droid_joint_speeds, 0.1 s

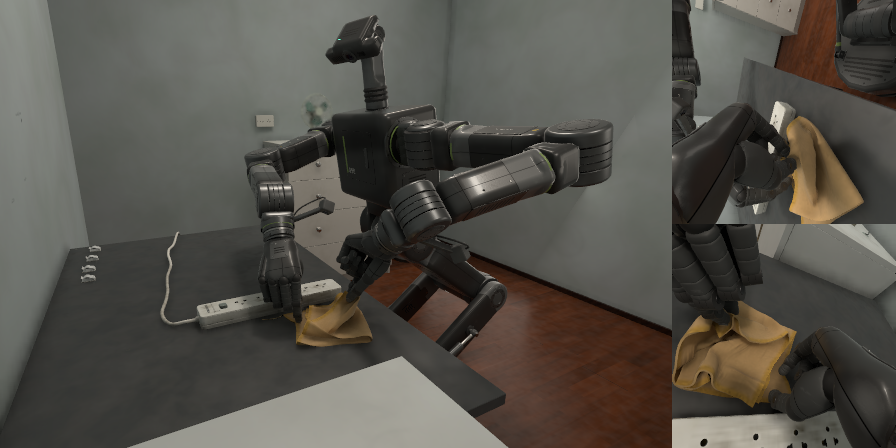R joints 86 -21 -92 57 -103 46 -163, 427 326 766, -14 9 -99, 41 91 2, 11, tips 15 29 124, 15 65 125, 6 44 74, -10 40 66, -22 39 60. L joints 86 100 -91 111 -44 65 51, 347 383 810, 46 -21 -86, 38 92 -2, 0, tips 15 -39 124, 17 -53 125, 7 -45 62, -11 -43 56, -22 -42 51. Torso joints 182. Camera 676 952 1118, -45 -85 -26, -89 46 0

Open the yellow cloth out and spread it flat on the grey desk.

[0.00, 0.01, -0.03, 0.03, -0.06, -0.04, 0.05, 0.93, 0.003, 0.025, 0.000, 0.008, -0.028, 0.000, 0.000, 0.000, 0.000, 0.000, 0.000, 0.000, 0.000, 0.000, 0.000, 0.00, 0.00, 0.00, 0.00, 0.00, 0.00, 0.00, 1.00, 0.000, 0.000, 0.000, 0.000, 0.000, 0.000, 0.000, 0.000, 0.000, 0.000, 0.000, 0.000, 0.000, 0.000, 0.000, 0.000]
